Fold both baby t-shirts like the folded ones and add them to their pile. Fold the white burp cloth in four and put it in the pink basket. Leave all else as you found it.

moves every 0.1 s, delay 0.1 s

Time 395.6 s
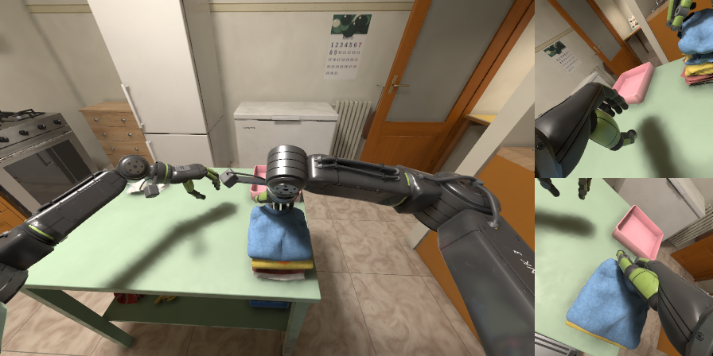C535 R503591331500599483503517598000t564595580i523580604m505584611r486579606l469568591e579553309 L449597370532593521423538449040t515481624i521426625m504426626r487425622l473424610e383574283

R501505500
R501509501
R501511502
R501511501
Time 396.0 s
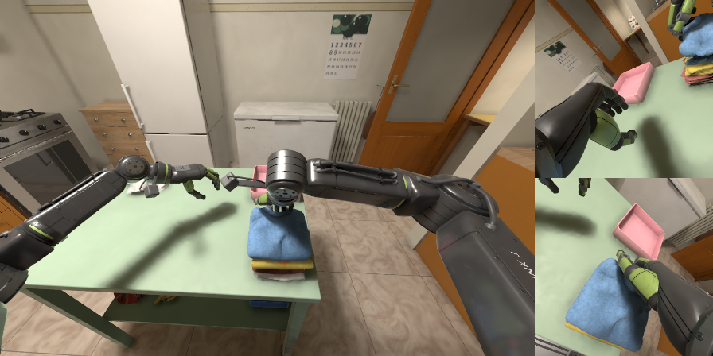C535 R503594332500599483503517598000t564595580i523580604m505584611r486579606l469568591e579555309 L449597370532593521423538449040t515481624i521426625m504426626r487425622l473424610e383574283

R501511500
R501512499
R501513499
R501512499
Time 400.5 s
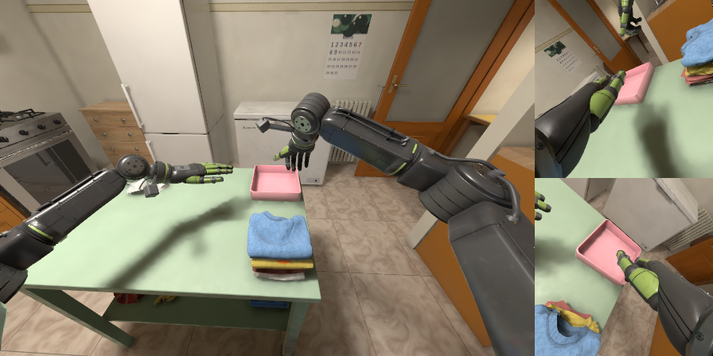C535 R518579366499598483502517598000t564595580i523580604m505584611r486579606l469568591e580547308 L450596370532593521423538449030t557397574i526356597m504346602r482356599l460379587e383574283

L515499482501512498500m500500499
L521500478501515498500
L524501475501517497500m500501500
L526500475501517497500
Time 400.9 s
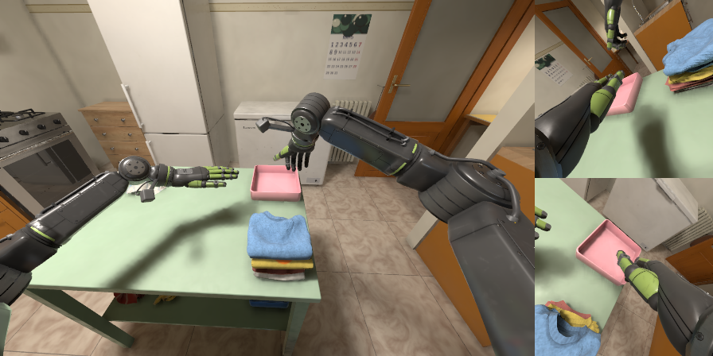C535 R518579366499598483502517598000t564595580i523580604m505584611r486579606l469568591e580547308 L455597363537592516416540463029t556396574i526356597m504346602r482355598l460377585e384576283

L527501475501517497500m500500501
L528501476500517497500
L529502476500517497500
L530502476501516498500
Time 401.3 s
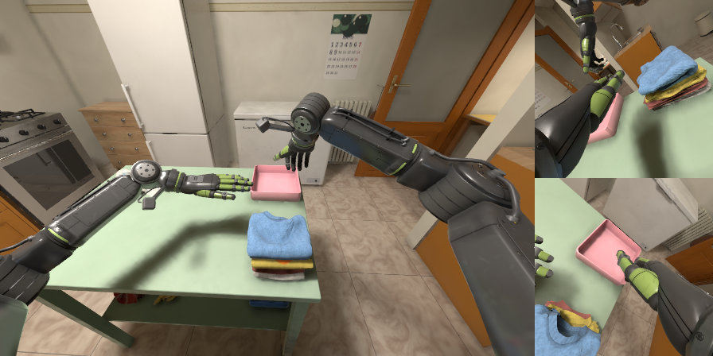C535 R518579366499598483502517598000t564595580i523580604m505584611r486579606l469568591e580547308 L467597352544590507412544485029t556396574i526356597m504346602r482355598l460377585e388580286

L532503474501512498500m500500499e510505507
L535505473500507499500
L537507473m500500499
L538509474500501500500
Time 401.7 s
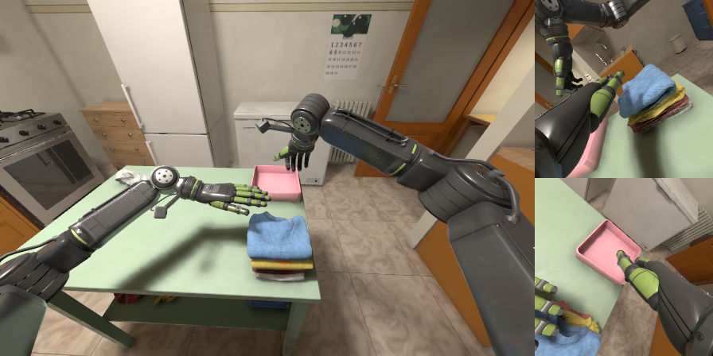C535 R518579366499598483502517598000t564595580i523580604m505584611r486579606l469568591e580547308 L480600341547588500412547502029t556396574i526356597m504347602r482355598l460377585e392584288

L538510475
L536510477
L530509481
L522506486e507503505
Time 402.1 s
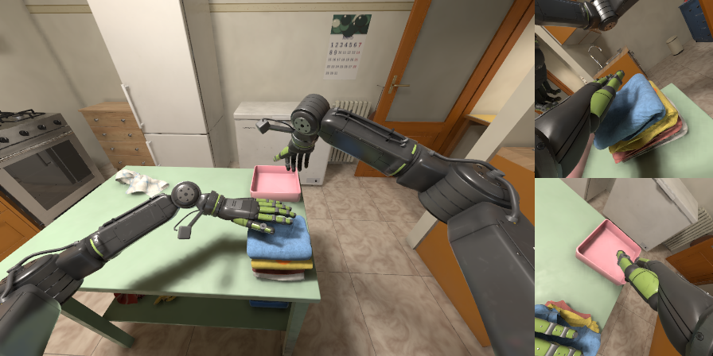C535 R518579366499598483502517598000t564595580i523580604m505584611r486579606l469568591e580547308 L496604331546589499412547502029t556396574i526356597m504347601r482355598l460377585e396588290

L512503492
hold
L500499499
hold
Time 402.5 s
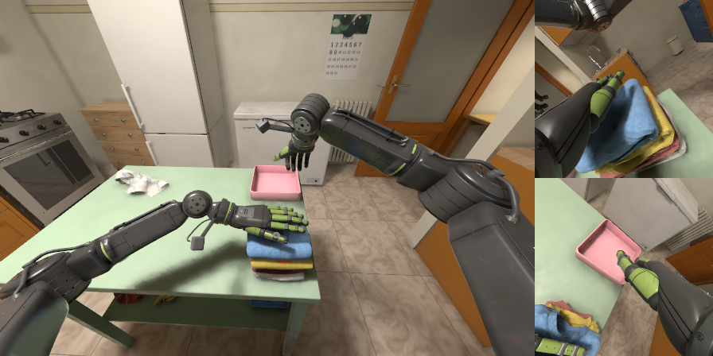C535 R518579366499598483502517598000t564595580i523580604m505584611r486579606l469568591e580547308 L502606327547588499412547502029t556396574i526356597m504347601r482355598l460377585e397588291

hold
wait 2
R500499499500500499500 L499500500
hold
hold
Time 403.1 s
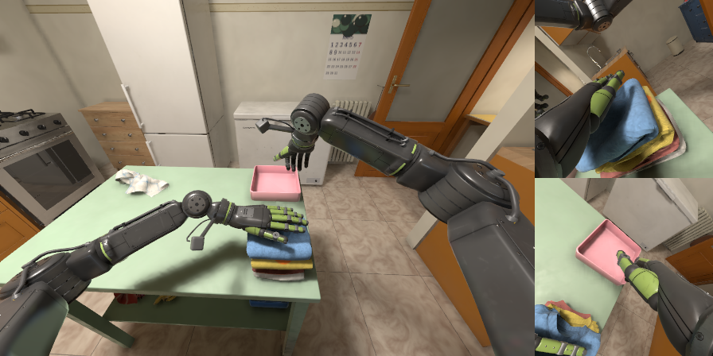C535 R518579366500598483502517598000t564595580i523580604m505584611r486579606l469568591e580547308 L502606328547588499412547502029t556396574i526356597m504347601r482355598l460377585e397588291

hold
L501499499
L503500499
L505501499
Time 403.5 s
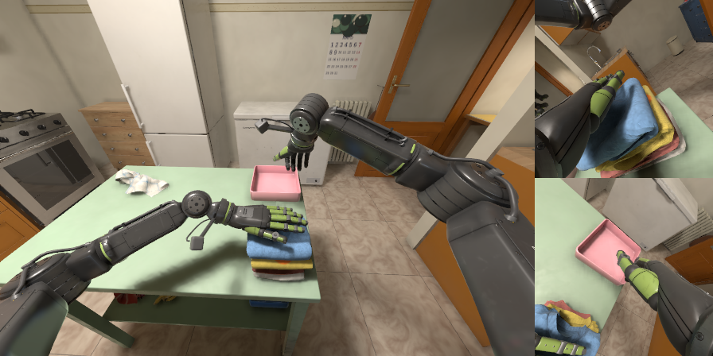C535 R518579366500598483503517598000t564595580i523580604m505584611r486579606l469568591e580547308 L502607328547588499412547502029t556396574i526356597m504347601r482355598l460377585e397589291

R501499499 L505502500
L505503500
L505503499
L505502499
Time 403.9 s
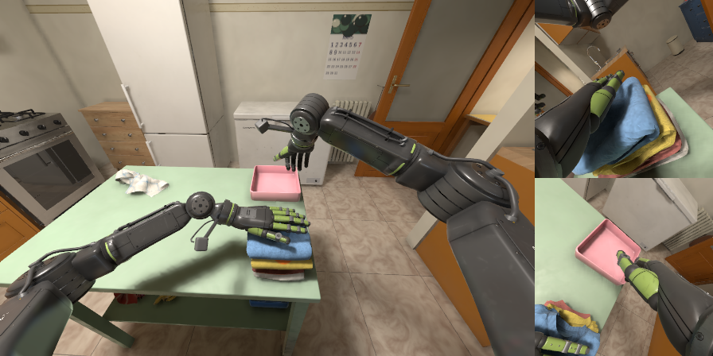C535 R518579366500598483503517598000t564595580i523580604m505584611r486579606l469568591e580547308 L504608328547588499412547502029t556396574i526356597m504347601r482355598l460377585e399589292

L505502499
L504503499
L503504499
L502504499
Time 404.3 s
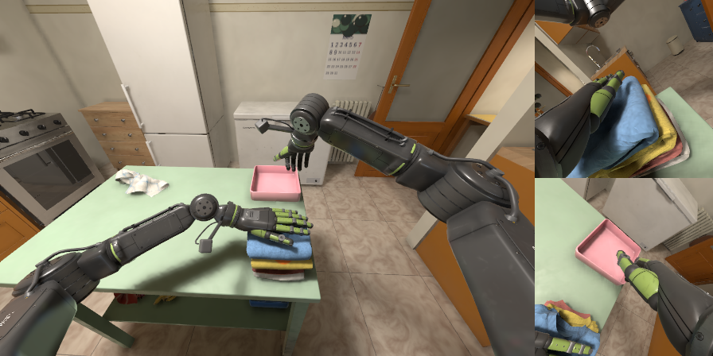C535 R518579366500598483503517598000t564595580i523580604m505584611r486579606l469568591e580547308 L506610328547588499412547502029t556396574i526356597m504347601r482355598l460377585e400590292

L503504500
L503505500
L502505499
L501505499
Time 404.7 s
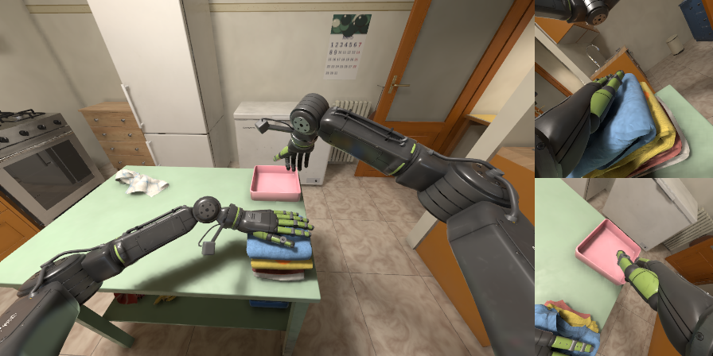C535 R518579366500598483503517598000t564595580i523580604m505584611r486579606l469568591e580547308 L507612328547588499412547502029t556396574i526356597m504347601r482355598l460377585e401591292

L500504499
L500504499
L500505499
L500505499
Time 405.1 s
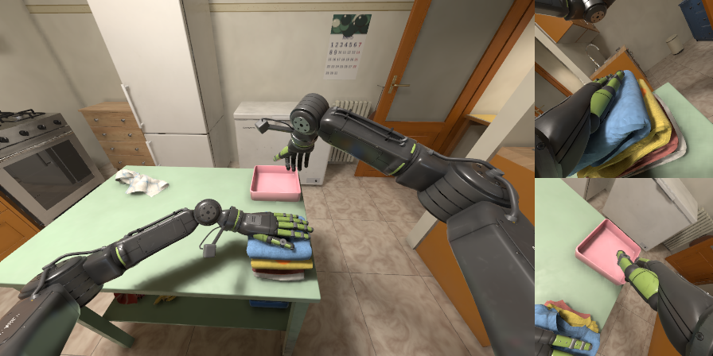C535 R518579366500598483503517598000t564595580i523580604m505584611r486579606l469568591e580547308 L507614328547588499412547502029t556396574i526356597m504347601r482355598l460377585e401593292

L501505499
L501505499
L500505499
L500505499
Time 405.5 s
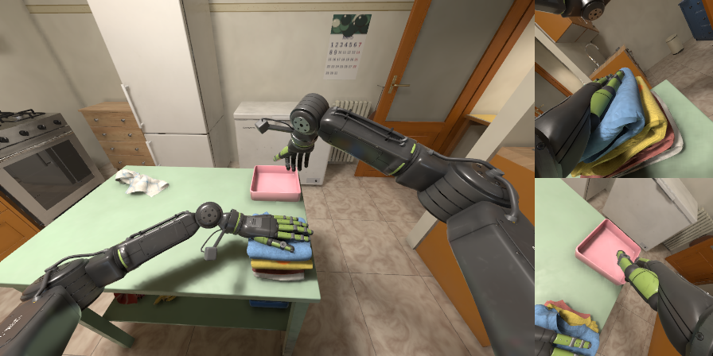C535 R518579366500598483503517598000t564595580i523580604m505584611r486579606l469568591e580547308 L507617328547588499412547502029t556396574i526356597m504347601r482355598l460377585e402594291

L500505499
L500505499
L500504499
L501504499
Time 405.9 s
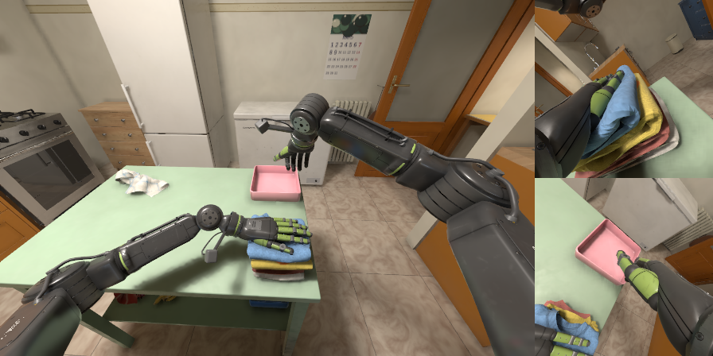C535 R518579366500598483503517598000t564595580i523580604m505584611r486579606l469568591e580547308 L507619328547588499412547502029t556396574i526356597m504347601r482355598l460377585e402595290

L501505499
L500506499
L500505499
L500505499t500501501
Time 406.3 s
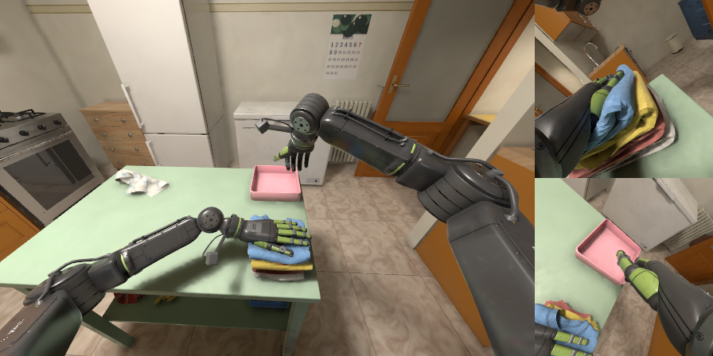C535 R518579366500598483503517598000t564595580i523580604m505584611r486579606l469568591e580547308 L507622328547588499412547502029t556396574i526356597m504347601r482355598l460377585e402596290

L501505499
L501506499
L500506499l500500499
L500506499i500500499r501500500
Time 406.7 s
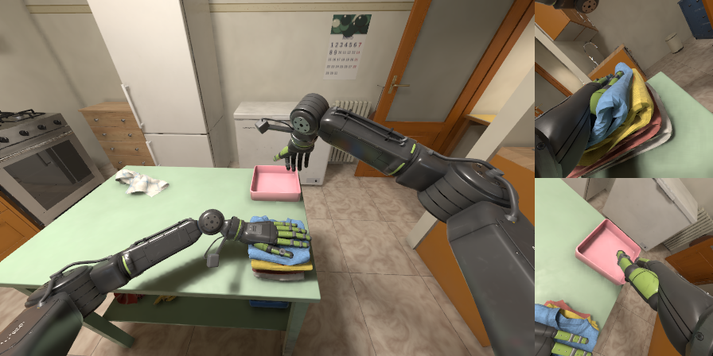C535 R518579366500598483503517598000t564595580i523580604m505584611r486579606l469568591e580547308 L507624328547588499412547503030t555396575i526356597m504347601r482355597l460377585e403597289

L501507499t501500500
L501508498l500501500
L500509498m500500501
L500498500i501501500l500502502
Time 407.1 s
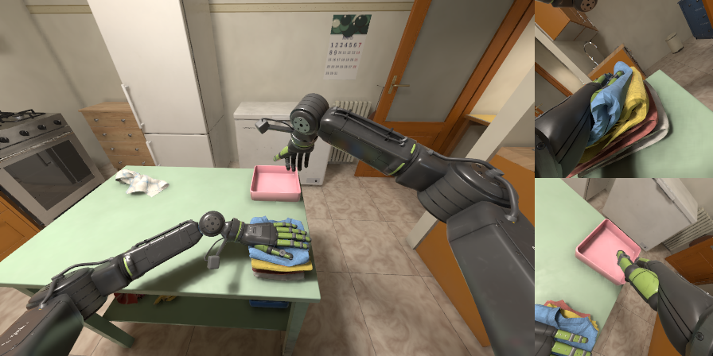C535 R518579366500598483503517598000t564595580i523580604m505584611r486579606l469568591e580547308 L507626328547588499412547503030t556396574i527356595m504346601r483355597l460376583e403598289

Li501501501r500501501
L501500499500500500500i501501501l500502503
Li500501502m500501501
hold
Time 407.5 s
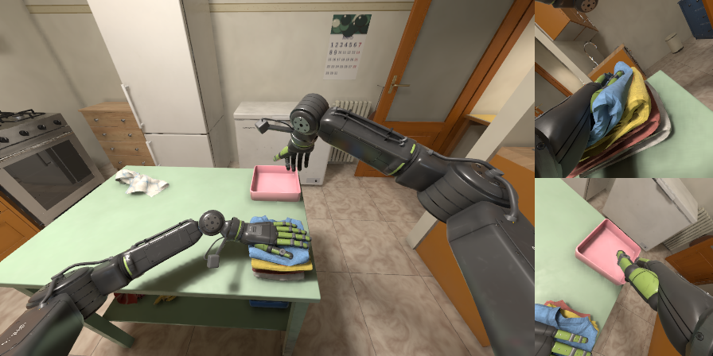C535 R518579366500598482503518598000t564595580i523580604m505584611r486579606l469568591e580547308 L507625328547588499412547503030t556396574i527356596m504346602r483355598l460377585e403598289

Lm500501501
hold
L500499499i499501501l499500501
L500495498
L500490498
L500486499499500500500l500500499
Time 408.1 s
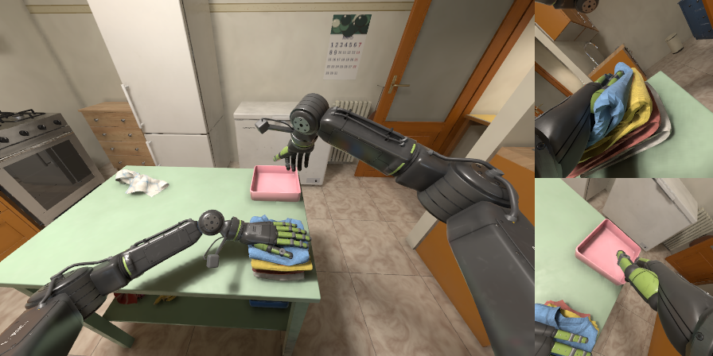C535 R518579366500598483503517598000t564595580i523580604m505584611r486579606l469568591e580547308 L507624328547588499412547503029t556396574i527357597m504347602r483356598l460377585e403598289

L500483499t499500500i500499500m500500499l500499498
L500481499
L501481499l500498498
L501482499t501500500i500499499
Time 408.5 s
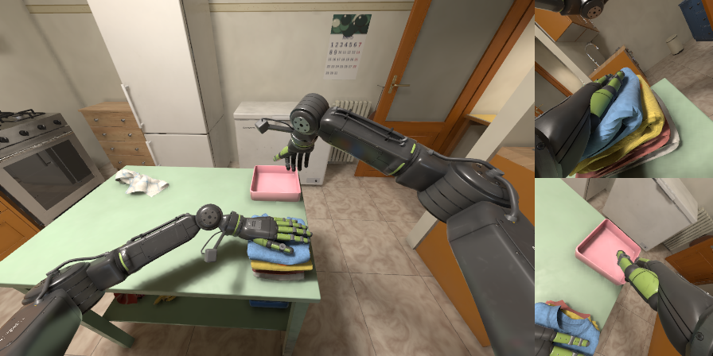C535 R518579366500598483503517598000t564595580i523580604m505584611r486579606l469568591e580547308 L507617328547588498412547502029t555396575i526356597m504347602r483356598l460378587e402595290

L500484500i500499498
L500488499500500501500l500498498
L496488500
L489486501i501499498
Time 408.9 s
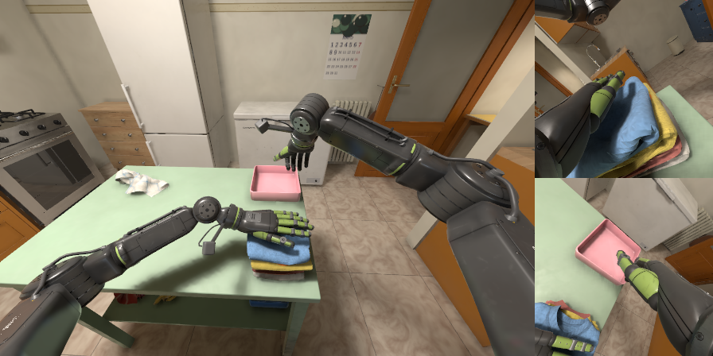C535 R518579366500598483503517598000t564595580i523580604m505584611r486579606l469568591e580547308 L507611328547588498412547502029t556396575i526357598m504347602r483356598l460377585e402592292

L480480505
L473474508e485485497
L468473511i500498497e484483496
L466477514500499500500
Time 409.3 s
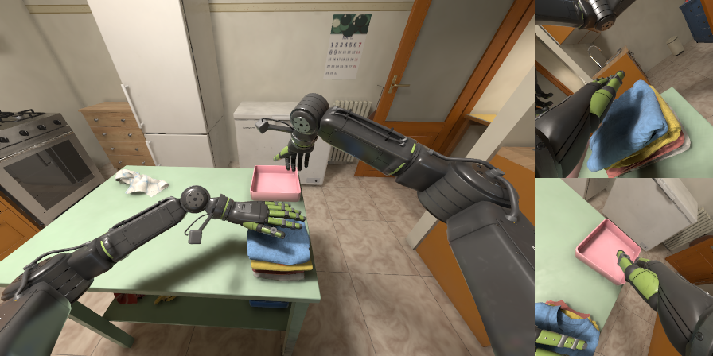C535 R518579366500598483503517598000t564595580i523580604m505584611r486579606l469568591e580547308 L499603330547588498412547502028t556396575i527358600m504347602r483356598l460376585e397588291

L467483517499495502500
L469489519498489504500
L472493520498485506500
L473494522499484506500
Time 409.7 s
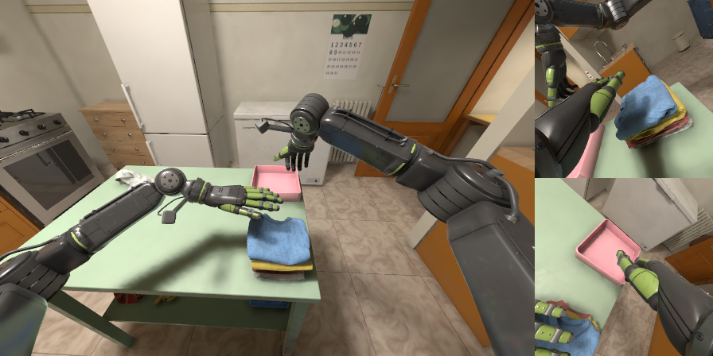C535 R518579366500598483503517598000t564595580i523580604m505584611r486579606l469568591e580547308 L485596338544590501411544494028t556396575i526359600m504347602r483356598l460376585e391582288

L473495525498484506500
L474496528498484506500
L476497531499484506500
L477496534499484507500e500487505
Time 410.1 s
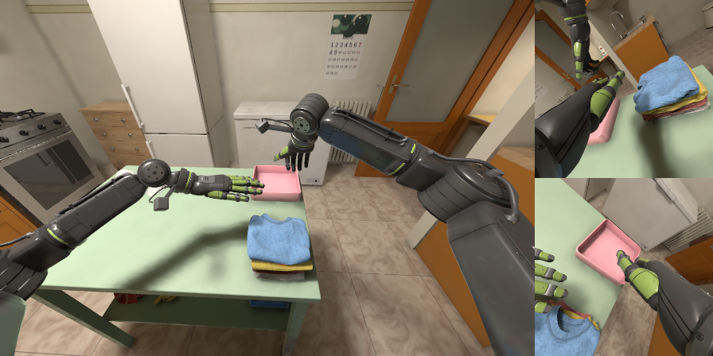C535 R518579366500598483503517598000t564595580i523580604m505584611r486579606l469568591e580547308 L472594349535593508411536472028t556396575i526359600m504347602r483356598l460376585e387577286

L478497536499484507500e504485510
L479497537499485506500
L483498532499487505500
L489498525499490504500
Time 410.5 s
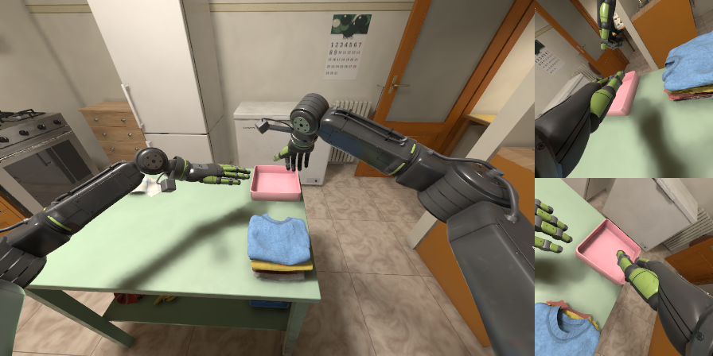C535 R518579366500598483503517598000t564595580i523580604m505584611r486579606l469568591e580547308 L462594365524596512417527450028t556396575i526359600m504347602r483356598l460376585e388572289

L494499515500494503500
L498498505
hold
hold
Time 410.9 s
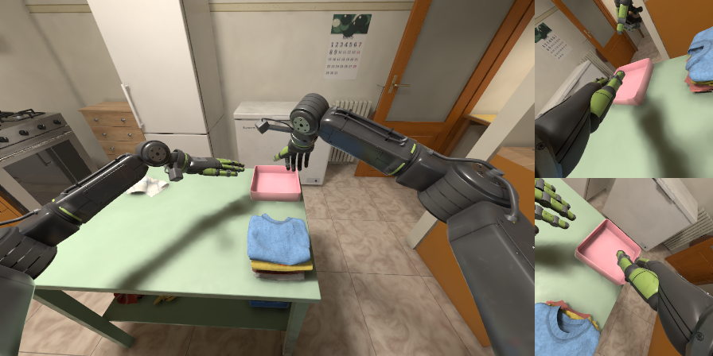C535 R518579366500598483503517598000t564595580i523580604m505584611r486579606l469568591e580547308 L458594372519597513422523442028t556396575i526359600m504347602r483356598l460376585e390570292

hold
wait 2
L502499499
hold
hold
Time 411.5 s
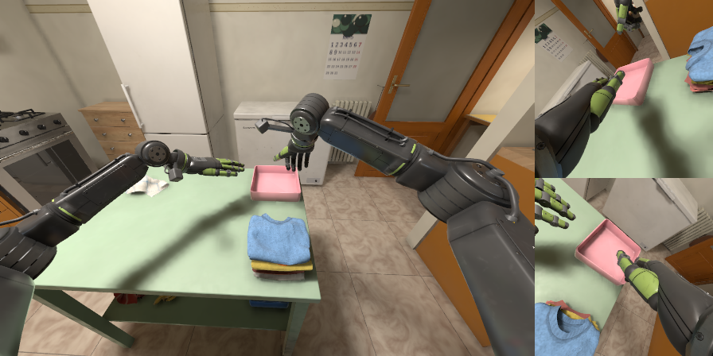C535 R518579366500598483503517598000t564595580i523580604m505584611r486579606l469568591e580547308 L458593372519597514422524443028t556396575i526359600m504347602r483356598l460376585e390570292

Li500500499
Lt504503501i500502502m500500501
Lt518518511i498510510m500507508r500502503
Lt521546529i496521516m500521517r502512511l502503504
Lt501574543i496526517m500538521r503525519l505507508
